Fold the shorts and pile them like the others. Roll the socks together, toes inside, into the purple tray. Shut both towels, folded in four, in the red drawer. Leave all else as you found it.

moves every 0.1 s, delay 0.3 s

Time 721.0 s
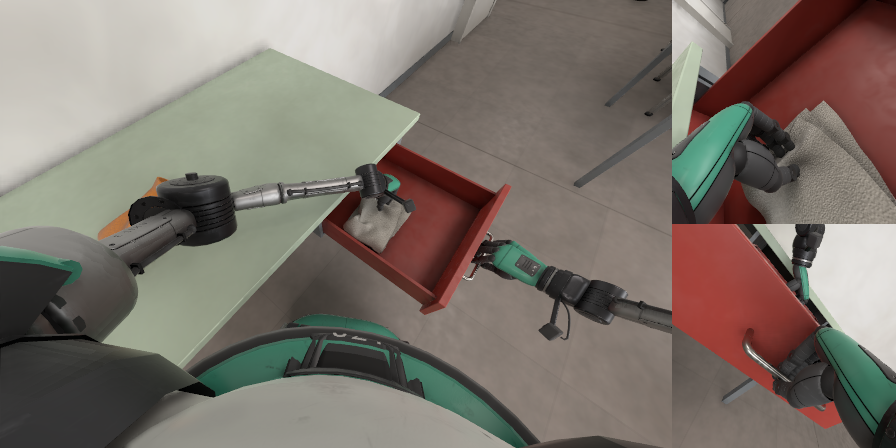C562 R592645301481589542429458556000t514539624i520550625m504547624r487553622l473549609e625542226 L535647348500600501437501422016t515475625i521443627m504444626r487447622l472446610e444573297 E509554

Lt503469490i499517494m501507496
Lt505455480i498524489m501511493
Lt506453476i497525487m501512493
Lt505456477m501513493r501501499
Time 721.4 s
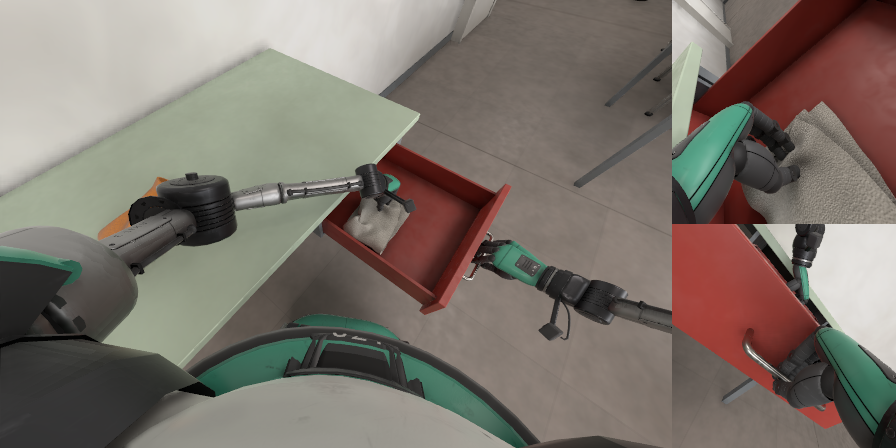C562 R592645301481589542429458556000t514539624i520550625m504547624r487553622l473549609e625542226 L535647348500600501437501422014t515475625i521445626m504448626r487452622l472451610e444573297 E509554

Li497525487
Li497526487m498514493
Rt499515495 Lt504458477
Li497526487
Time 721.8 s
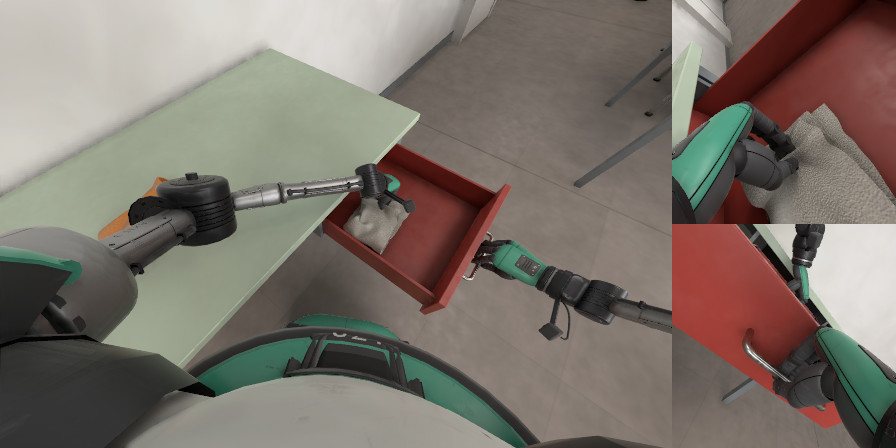C562 R592645301481589542429458556000t514539624i520550625m504547624r487553622l473549609e625542227 L535647348500600500437501422004t517467624i521448626m506448625r487452623l472451610e444573297 E509554

Lt504457477i497527487m499515493
Li497527486
Lt504456476m500515492
Lm499515492
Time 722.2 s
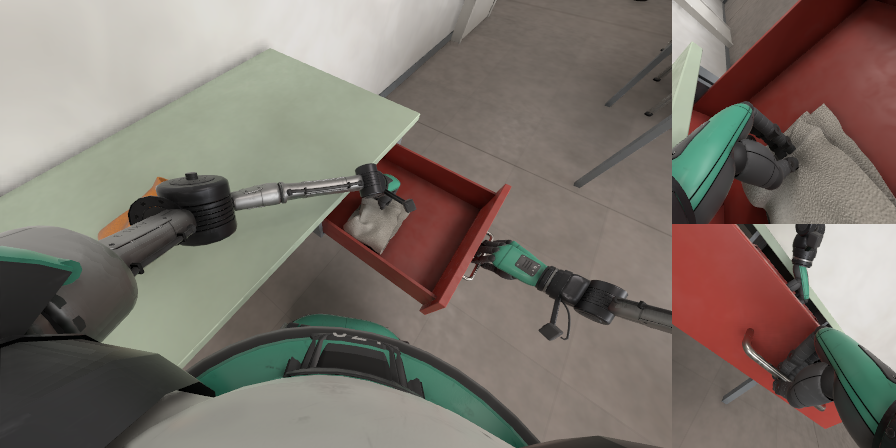C562 R592645301481589542429458556000t514539624i520550625m504547624r487553622l473549609e625542227 L535646348500600500437501422003t517467624i521449626m505449626r487452622l472451610e444573297 E509554

Li497527486
hold
Lt504455476m502515492
hold
